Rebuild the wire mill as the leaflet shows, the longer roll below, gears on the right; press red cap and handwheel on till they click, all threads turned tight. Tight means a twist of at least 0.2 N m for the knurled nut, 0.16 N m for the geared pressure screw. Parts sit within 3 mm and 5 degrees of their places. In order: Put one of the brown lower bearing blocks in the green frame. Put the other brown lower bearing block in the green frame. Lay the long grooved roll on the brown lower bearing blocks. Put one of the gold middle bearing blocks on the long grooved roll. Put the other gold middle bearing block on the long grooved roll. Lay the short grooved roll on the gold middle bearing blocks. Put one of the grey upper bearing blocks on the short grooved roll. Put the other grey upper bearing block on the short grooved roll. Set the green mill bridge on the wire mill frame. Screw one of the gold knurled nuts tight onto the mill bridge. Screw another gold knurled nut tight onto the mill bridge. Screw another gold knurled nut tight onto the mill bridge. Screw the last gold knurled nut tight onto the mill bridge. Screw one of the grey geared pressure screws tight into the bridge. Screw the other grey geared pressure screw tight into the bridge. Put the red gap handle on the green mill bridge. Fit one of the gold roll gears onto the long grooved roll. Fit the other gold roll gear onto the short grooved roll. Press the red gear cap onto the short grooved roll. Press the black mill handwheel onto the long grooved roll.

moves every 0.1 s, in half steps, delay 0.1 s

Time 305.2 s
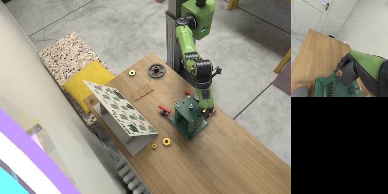C559 R544717352498600500512500401016t513533624i524562625m506566625r490541559e536717429

R495500499501524486500
R495500499499524487500r500501499
R495500499499524487500
R496500500499524487500t510530487r500501499
R496500500498518489500
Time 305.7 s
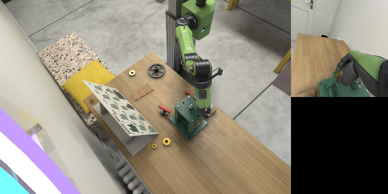C559 R544717352511599499492500400015t510534624i524560624m506567625r490542556e535720429

hold
R496502500499504498500t512530487i498492497m499484494
hold
Rt513530486
R499500498500500500500
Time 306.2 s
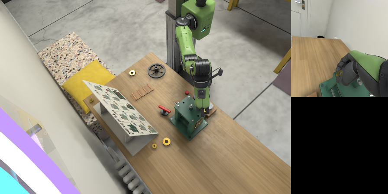C559 R544717352516599497484500401015t510534624i524559624m506567625r490543556e535721429

hold
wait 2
Rt508519493i499495498m499490496
Rt501503500i500499500m500498500
Rt500499500i500501500m500501500
Rt500498500i500503500m500503500
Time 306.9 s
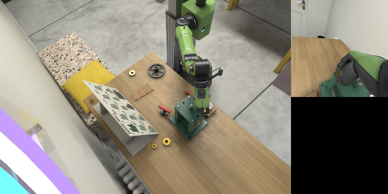C559 R544717352516599497484500401016t512532624i524559624m506567625r490543556e535721429

R498502501t501498499i500504500m500504500
Rt501493499i500507500m500506500r500499502
Rt502490500i500509501m500506500r500499505
Rt502493501m500506501r500499506
Rt502497501r500499506
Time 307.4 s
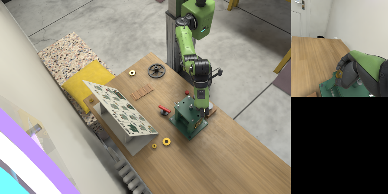C559 R544717352516599497484500401031t512525624i524567625m506573625r490542558e535721429

Rr500499505
Rm500503500r500499504
Rt501500500
hold
Rm500502501
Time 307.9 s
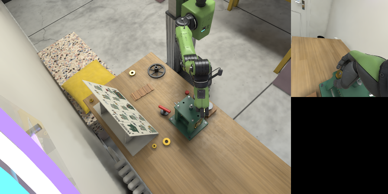C559 R544717352516599497484499401037t515522624i524571625m506577625r490540566e535721429

Rm500501501
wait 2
R500480500499494498500t500498500i500503500m500504501
R496458500497490499500
R478438501496484498500t500498500m501500500
R454432504496484498500m500495499
R431444508500492493500
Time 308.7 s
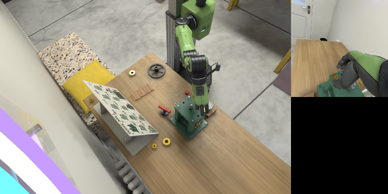C559 R541708352517599497492498400042t515520624i524574625m507579626r490540566e534713430

R415464512505502488500
R407488508507510484500
R409508502509514483500m500499500
R428516500506512487500
R453512499504510491500
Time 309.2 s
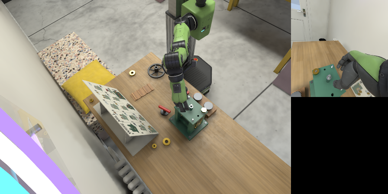C559 R519703354529596501487505401040t515520624i524574625m506575625r490540566e520699435

R479506500
hold
hold
hold
B500500493
B500500481
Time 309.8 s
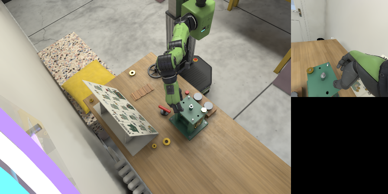C559 R514704354532595501484506401040t515519624i524574625m506574625r490540566e516698436

R497498502 B500500467
R494498501 B500500455
B500500444
R498500501500502500500 B500500435
R498500501 B500500428
